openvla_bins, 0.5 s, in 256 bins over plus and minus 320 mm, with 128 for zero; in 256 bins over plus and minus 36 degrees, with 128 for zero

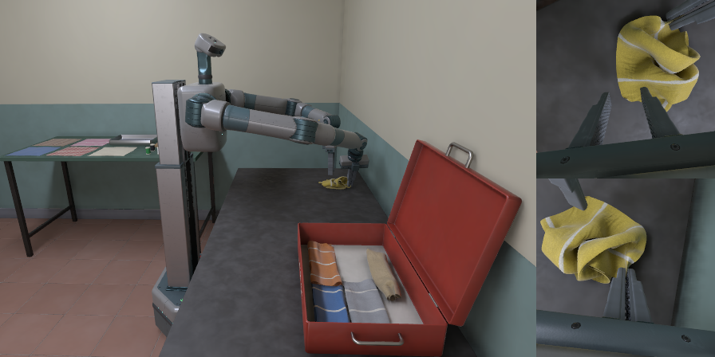R 407 26 1819, 3 74 68, 100 -5 1, 3. L 331 -38 1924, 4 95 30, -27 30 -91, 48. Base. Camera 625, -1 -95 -31

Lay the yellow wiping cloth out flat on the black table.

128 128 128 128 128 128 9 130 141 131 124 115 124 64 128 128 128
